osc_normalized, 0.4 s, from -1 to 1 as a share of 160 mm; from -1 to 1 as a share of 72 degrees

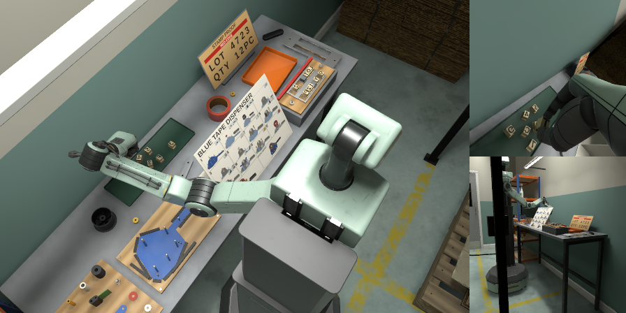R -23 692 1025, 2 2 -100, 96 29 2, 6, tips 19 39 148, 21 74 150, 8 53 78, -13 50 69. Base. Camera -392 -62 2296, 40 30 -87, 57 -82 -2

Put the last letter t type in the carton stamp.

[0.348, 0.078, 0.594, 0.003, 0.000, 0.053, 1.00, 0.000, 0.000, 0.000, 0.000, 0.000, 0.000, 0.000, 0.003, -0.007, -0.003, 0.009, -0.004, 0.000, 0.000, 0.000]
